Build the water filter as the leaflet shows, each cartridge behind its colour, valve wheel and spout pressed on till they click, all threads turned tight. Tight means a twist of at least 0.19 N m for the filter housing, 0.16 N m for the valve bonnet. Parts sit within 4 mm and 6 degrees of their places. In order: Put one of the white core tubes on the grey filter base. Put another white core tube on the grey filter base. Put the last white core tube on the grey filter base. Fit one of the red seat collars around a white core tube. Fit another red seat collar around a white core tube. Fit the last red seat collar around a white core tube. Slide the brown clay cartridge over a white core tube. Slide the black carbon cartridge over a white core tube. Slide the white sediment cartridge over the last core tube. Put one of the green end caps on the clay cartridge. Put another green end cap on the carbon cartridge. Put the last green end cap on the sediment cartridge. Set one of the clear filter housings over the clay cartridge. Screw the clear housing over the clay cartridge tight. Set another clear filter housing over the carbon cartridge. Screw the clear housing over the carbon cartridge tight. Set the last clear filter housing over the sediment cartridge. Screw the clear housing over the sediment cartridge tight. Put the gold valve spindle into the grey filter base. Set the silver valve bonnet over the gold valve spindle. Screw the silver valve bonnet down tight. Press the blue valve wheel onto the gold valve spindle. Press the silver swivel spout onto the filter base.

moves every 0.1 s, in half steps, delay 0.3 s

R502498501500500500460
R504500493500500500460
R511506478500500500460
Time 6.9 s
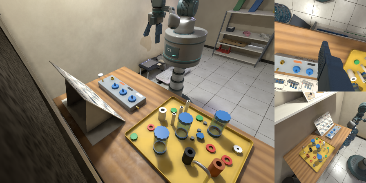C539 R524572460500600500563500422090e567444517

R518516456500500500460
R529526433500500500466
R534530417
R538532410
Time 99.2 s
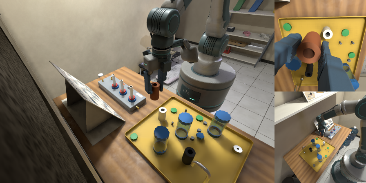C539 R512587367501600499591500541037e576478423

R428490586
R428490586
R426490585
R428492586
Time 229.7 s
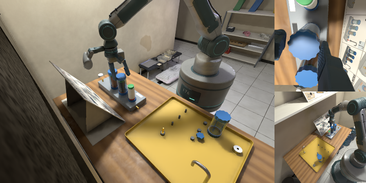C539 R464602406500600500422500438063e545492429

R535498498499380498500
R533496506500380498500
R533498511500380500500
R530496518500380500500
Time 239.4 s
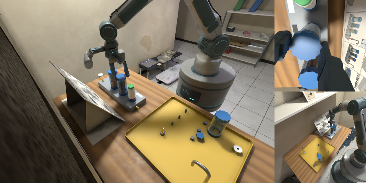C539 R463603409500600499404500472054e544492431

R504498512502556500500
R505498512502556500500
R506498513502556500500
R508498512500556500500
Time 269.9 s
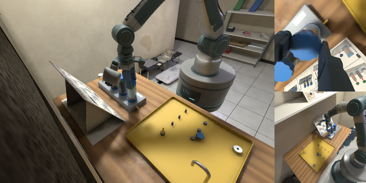C539 R481603389501600499452499413054e554487424

R495498507503540500500
R496498507503546500500
R494498513503572500500
R492498521503602500500
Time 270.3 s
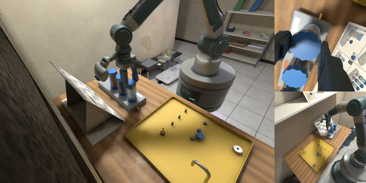C539 R479603390500600499426499432054e553488424

R495498527503618499500
R503498528502620499500
R509498526502620498500
R515498526502616498500
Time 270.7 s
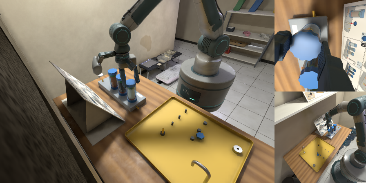C539 R477603394500600499401500485054e553488426

R516498519501598497500
R515498512501572497500
R510498505500540497500
hold
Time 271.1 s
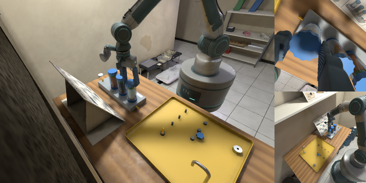C539 R479603399499600499423500564054e555486428

R503498500
hold
R503498500500500497510
R503498500500500497509
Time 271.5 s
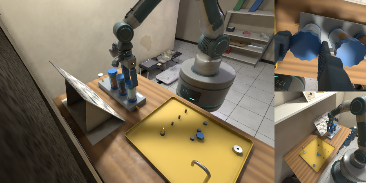C539 R480603400499600500441500581054e555485429

R500498500501496498500
R496498499501476498500
R492498497498452499500
R489498488498422499500
R488496479500400500500
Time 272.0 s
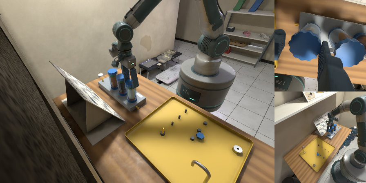C539 R479603400500600500436500577063e554486428

R492498471500390500500
R498498470500390500500
R504498471498390500500
R510496470498390500500
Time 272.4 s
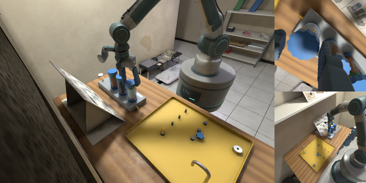C539 R477603397500600500402500522063e552488426

R517496473498390502500
R521496476499394502500
R520496485500410500500
R515498490500434500500
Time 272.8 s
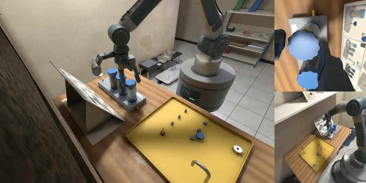C539 R478603390500600500417500445063e552488424

R509498496499464498500
hold
R503498501
hold
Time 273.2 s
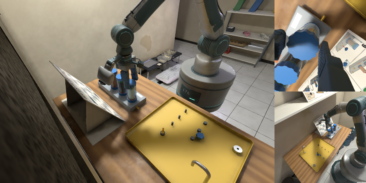C539 R481603388500600500453500412063e554487423

R503498501500500500482
R505498504
R505498506
hold
R501498502499504503500
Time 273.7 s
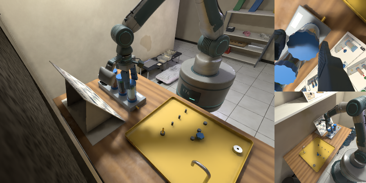C539 R481603388500600500454500411061e554487423

R497498504499522503500
R494498505498542501500
R493498509498554501500
R494498509498554501500
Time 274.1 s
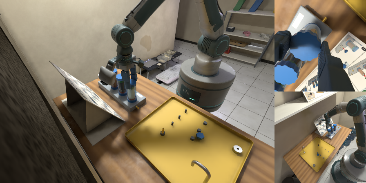C539 R481603389500600500452500412055e554487423

R495498510500554500500
R495498512500554500500
R496498512502554501500
R497498512502554501500
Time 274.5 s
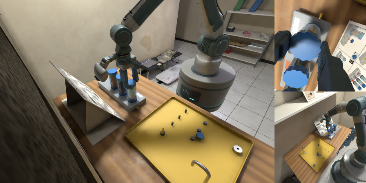C539 R479603390500600499423500436055e553488424

R498498513502552501500
R500498513502552501500
R501498513502554501500
R502498512502554500500
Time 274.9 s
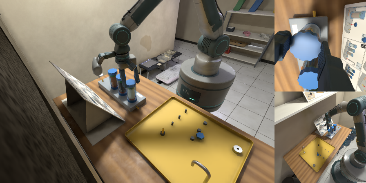C539 R478603393500600499404500471055e552488425

R503498514502554500500
R505498514500552500500
R506498513500552500500
R507498513502552500500
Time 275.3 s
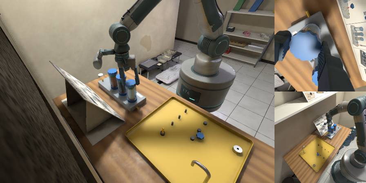C539 R477603395500600499400500510055e553487426

R508498512502554499500
R509498511502550499500
R508498507502532499500
hold
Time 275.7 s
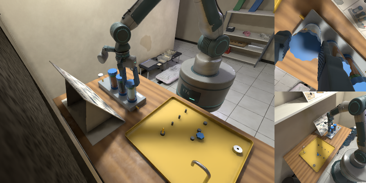C539 R478603398500600499411500546055e553487428

hold
R504498502500502500500
hold
hold
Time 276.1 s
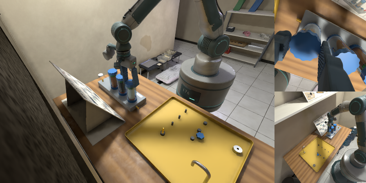C539 R479603399500600500422500562055e554486428

R503498500
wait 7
R503498500500500500510
R503498500500500500508
hold
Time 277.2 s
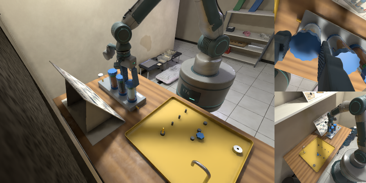C539 R479603399500600500422500563055e554486428

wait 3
R501498502
R500494503
R498484504
R501470502
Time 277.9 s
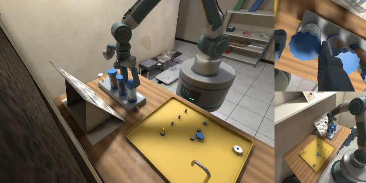C539 R479603399500600500422500563063e554486428

R506452495
R513440484500496500500
R533444461500490500500
R549458436500484500500
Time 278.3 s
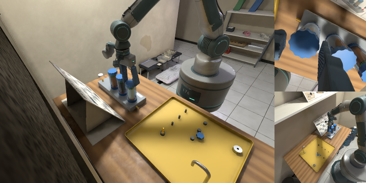C539 R478600400500600499422500563063e556485429

R563480418500480500500
R567498411502478499500
R570516412500478500500
R569530413500478500500
